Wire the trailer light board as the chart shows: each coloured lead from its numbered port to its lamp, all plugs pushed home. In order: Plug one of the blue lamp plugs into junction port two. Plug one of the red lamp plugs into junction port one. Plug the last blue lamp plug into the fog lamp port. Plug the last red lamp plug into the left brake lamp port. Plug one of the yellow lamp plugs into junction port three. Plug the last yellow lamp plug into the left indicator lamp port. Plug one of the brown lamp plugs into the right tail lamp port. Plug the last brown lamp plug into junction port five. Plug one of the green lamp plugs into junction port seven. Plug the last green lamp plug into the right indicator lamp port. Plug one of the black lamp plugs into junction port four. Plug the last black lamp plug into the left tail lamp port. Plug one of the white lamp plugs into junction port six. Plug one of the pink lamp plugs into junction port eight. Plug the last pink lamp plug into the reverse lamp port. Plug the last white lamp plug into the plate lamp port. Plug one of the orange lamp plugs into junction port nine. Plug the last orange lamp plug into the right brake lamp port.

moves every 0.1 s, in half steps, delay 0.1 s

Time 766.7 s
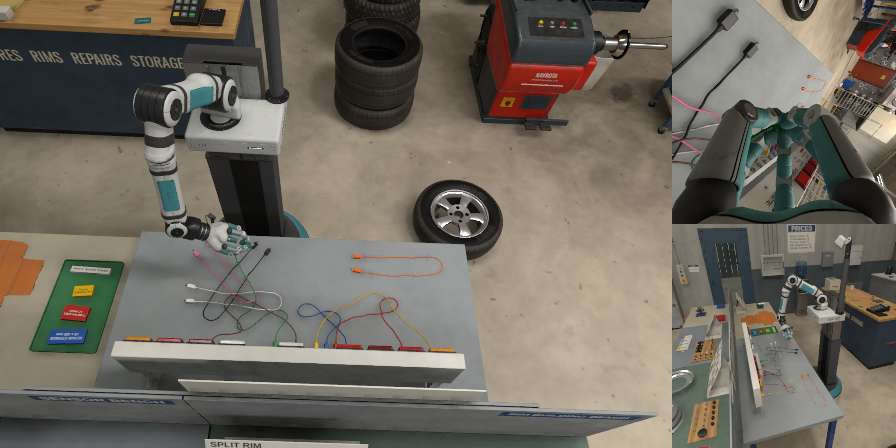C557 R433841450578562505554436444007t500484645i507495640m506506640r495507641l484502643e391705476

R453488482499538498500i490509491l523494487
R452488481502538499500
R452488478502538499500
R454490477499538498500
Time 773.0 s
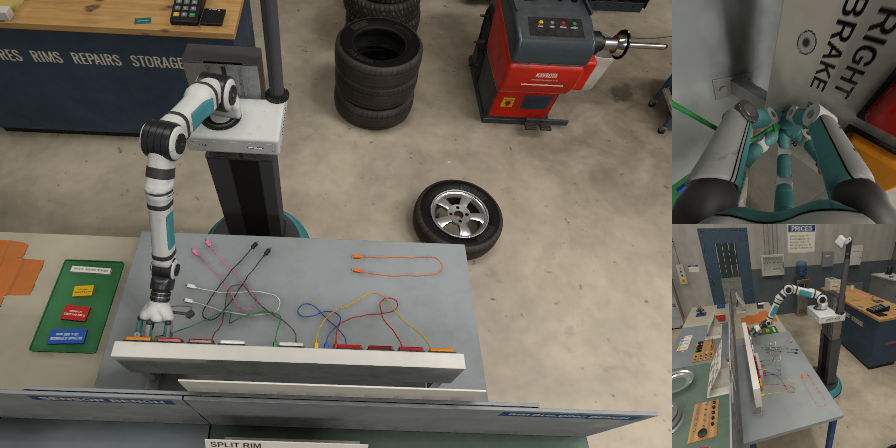C557 R373847358487553416435432467005t500484645i506494640m505504639r495508641l485503642e393727464

R498498507504500499500
hold
hold
hold
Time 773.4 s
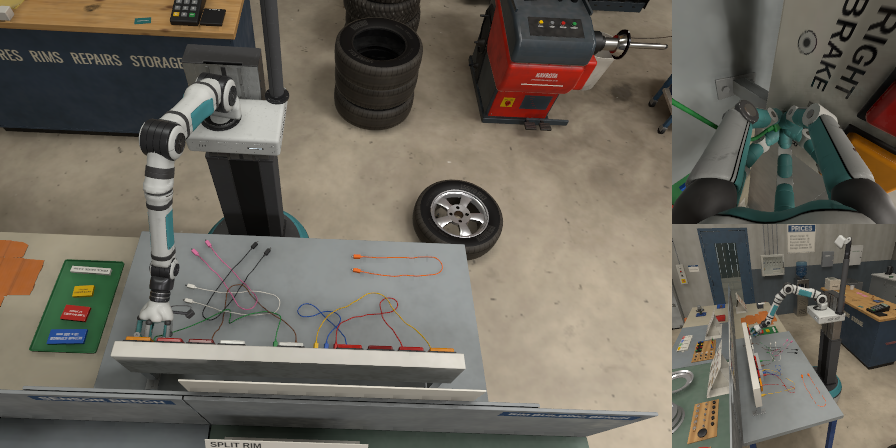C557 R373847358487555417435433466005t500484645i506494640m505504639r496508641l486504642e393726464

R498498507
R498498507503500500500
hold
R499498508
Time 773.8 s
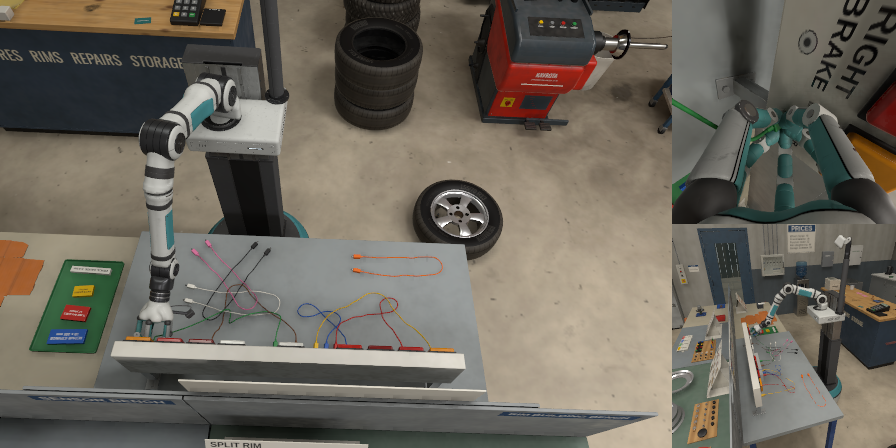C557 R373847359487555418435433465005t500484645i506494640m505504639r496508641l486504642e393726465

hold
hold
R498496504t500519487i483509486m489489488r511482483l524502482
R498496501t500507495i497504497m498500498r502494495l510499494
R498494501t500493500i515498504m508514505r491509503l492494502
